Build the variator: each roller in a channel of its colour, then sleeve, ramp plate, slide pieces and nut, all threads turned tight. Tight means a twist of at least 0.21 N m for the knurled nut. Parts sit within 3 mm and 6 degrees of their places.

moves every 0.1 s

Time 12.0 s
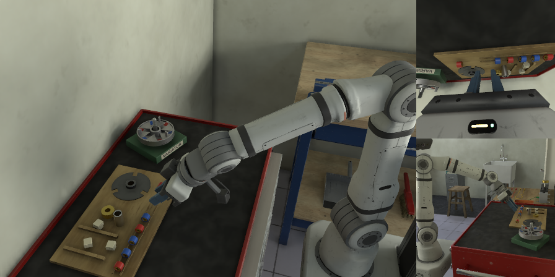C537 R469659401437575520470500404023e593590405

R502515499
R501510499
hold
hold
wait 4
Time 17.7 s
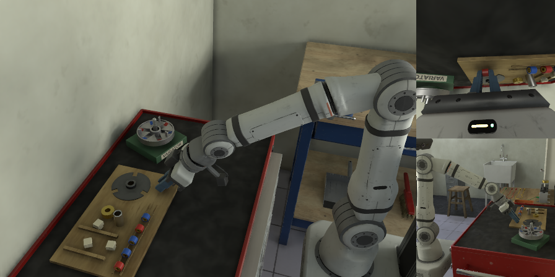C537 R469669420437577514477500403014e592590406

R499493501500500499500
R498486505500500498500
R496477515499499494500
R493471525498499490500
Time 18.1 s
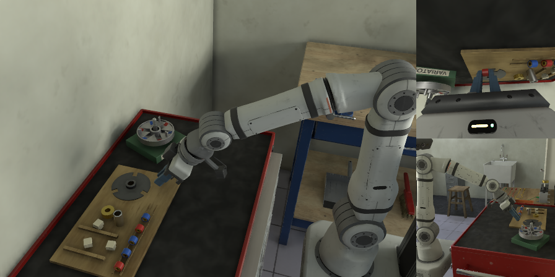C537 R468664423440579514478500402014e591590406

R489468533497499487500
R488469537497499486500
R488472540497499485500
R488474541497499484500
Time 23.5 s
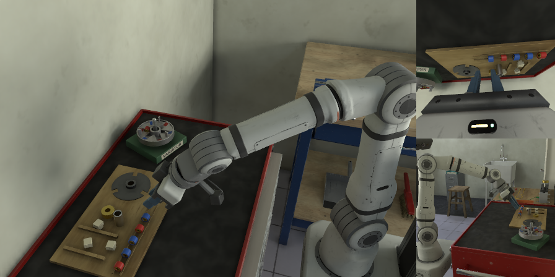C537 R466659396439577519471500404023e589590404

R503519481501501505500
R501512491
hold
R500502500
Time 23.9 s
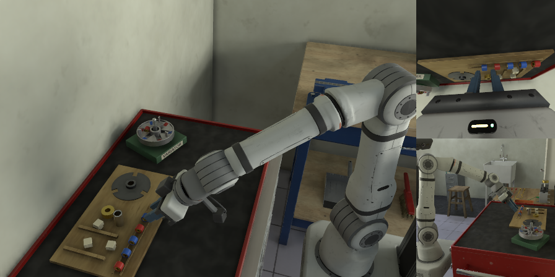C537 R467663392437575520470500405023e589590403

hold
hold
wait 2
R498503502
R495506504
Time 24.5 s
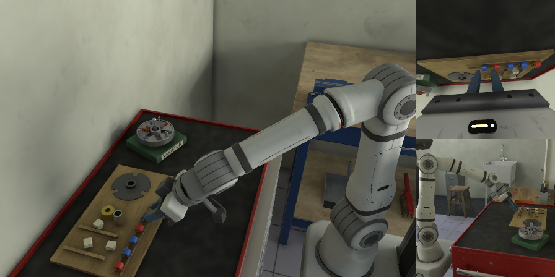C537 R466664392437575520470500405023e588590403

R492509504
R491509504
R492509503
R493508502
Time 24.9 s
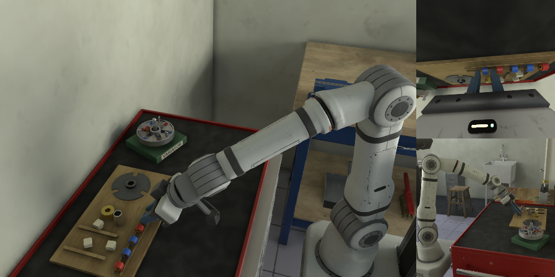C537 R463667394437575520470500405023e584591402

R496505501
hold
hold
R500500500500500500487
hold
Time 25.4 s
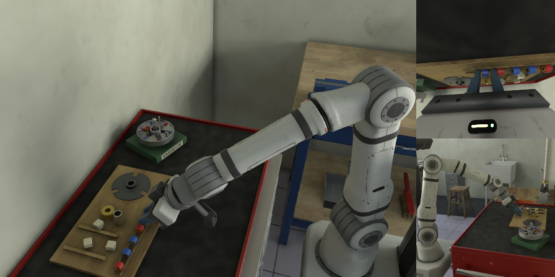C537 R462669394437575520470500405023e583591402

hold
hold
hold
hold
R500500500500500500496
R500500500500500500505
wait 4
R500494502
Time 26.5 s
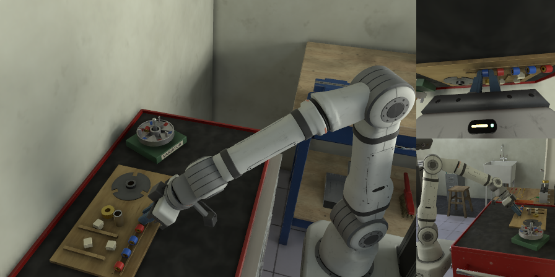C537 R462669394437575520470500405014e583591402

R500487506499500499500
R502482517499499495500
R503481530498498492500
R504482539497498489500
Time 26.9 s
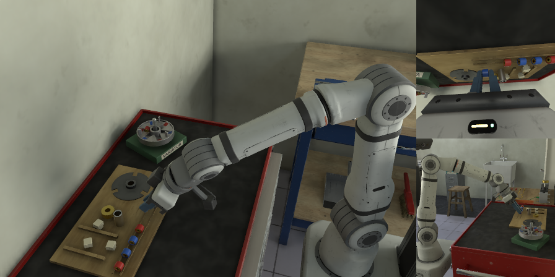C537 R462663401441579518472500404014e585590404

R505483545496498488500
R504486547497498487500
R505487548497498487500
R505489548497497486500
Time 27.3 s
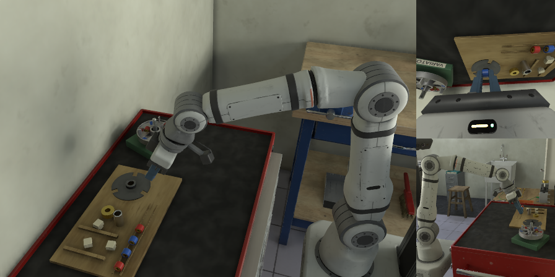C537 R464657418454588512474500403014e582591407

R505490549497497486500
R505491549498498486500
R505492549498498486500
R505494549497498486500
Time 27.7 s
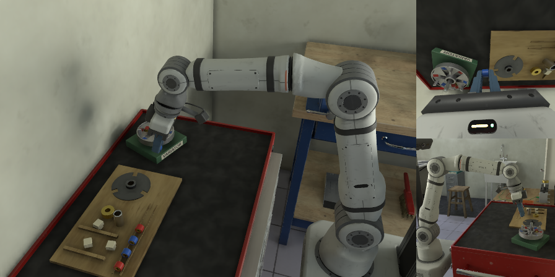C537 R467652441475597505478500402014e571594413

R505496550497498486500
R505498548498498487500
R505500543499498488500
R503505533499498491500
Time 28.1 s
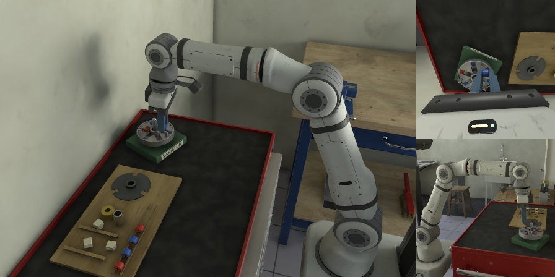C537 R469651461494600501481500402014e558600424

R502508523499498493500
R501506512
R501503504
hold
